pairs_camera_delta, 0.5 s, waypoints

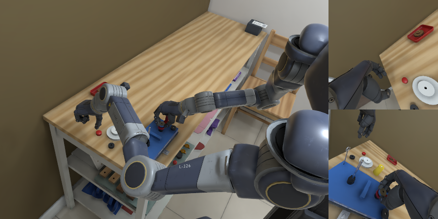R -10 60 1051, -26 68 68, -79 -55 25, 14, tips 8 32 123, 25 58 125, 6 64 125, -10 41 57, -21 41 52. L -276 50 960, -15 73 66, 85 44 -30, 39, tips 15 -20 124, 24 -73 125, 6 -74 125, -10 -40 66, -22 -39 59. Base. Camera 820, 15 -73 -66

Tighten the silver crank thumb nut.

R: position x=+1 y=+0 z=-1 rotation rx=-2.9 ry=+8.1 rz=+7.9 grip=-14 thumb thumb_x=+17 thumb_y=+25 thumb_z=-10 index index_x=-4 index_y=-11 index_z=-5 middle middle_x=-1 middle_y=-16 middle_z=-7 ring ring_x=+0 ring_y=+2 ring_z=-1 little little_x=+0 little_y=+1 little_z=-2 | L: position x=+0 y=+0 z=+0 rotation rx=-0.1 ry=+0.0 rz=+0.0 grip=-1 thumb thumb_x=+0 thumb_y=+0 thumb_z=+0 index index_x=+0 index_y=+0 index_z=+0 middle middle_x=+0 middle_y=+0 middle_z=+0 ring ring_x=+0 ring_y=+0 ring_z=-1 little little_x=+1 little_y=+0 little_z=-1 | base forward=+0 left=+0 turn_left=+0.0
